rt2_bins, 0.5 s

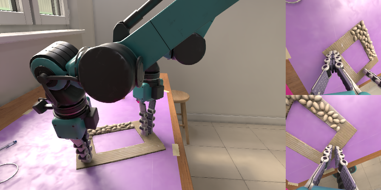R 571 -159 22, 0 0 -100, -65 -76 0, 9. L 718 -17 22, 0 -30 -95, 0 -95 30, 0. Camera 556 367 334, 5 -93 -35, -100 -6 2

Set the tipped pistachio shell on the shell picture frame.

0 128 128 131 128 128 128 210 128 128 128 128 128 128 255
